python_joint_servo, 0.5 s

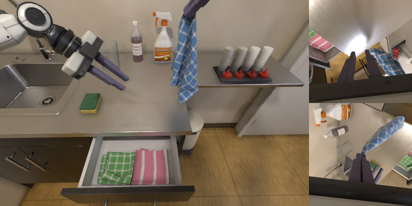R joints 108 33 -72 76 98 -82 -56, 605 -97 1267, 44 45 -78, -84 -11 -53, 2. L joints 92 47 -86 88 119 -66 -77, 539 109 1070, 10 -64 -76, 90 -27 35, 27. Torso joints 400. Base. Head 0 46. Camera 150 0 1370, 70 0 -72, 0 -100 0
right.servo_j([1.885, 0.567, -1.254, 1.324, 1.708, -1.423, -0.980])
right.gripper.move(0.002)
left.servo_j([1.608, 0.824, -1.493, 1.538, 2.069, -1.144, -1.340])
left.gripper.move(0.027)
torso.move(0.400)
base.move(0.000, 0.000, 0.000)
head.move(0.001, 0.801)

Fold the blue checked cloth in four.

right.servo_j([1.965, 0.485, -1.331, 1.353, 1.572, -1.502, -1.013])
right.gripper.move(0.000)
head.move(0.001, 0.799)
